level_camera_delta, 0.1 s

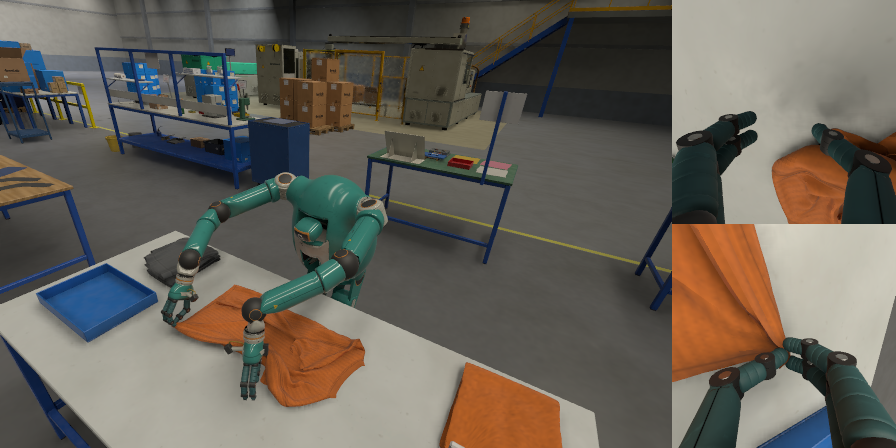R -544 862 875, -22 89 -39, -46 -45 -77, 0, tips 0 -4 141, 12 7 145, -12 8 145. L -203 860 627, -1 95 -32, 1 32 95, 60, tips 0 40 146, 12 -38 147, -12 -37 146. Base. Camera 909, 2 45 89, 100 -5 0

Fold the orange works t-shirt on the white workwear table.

R500500500t500520488i500482491m500481491 L500489508504512499494t500496499i500503500m500503500 B500500500
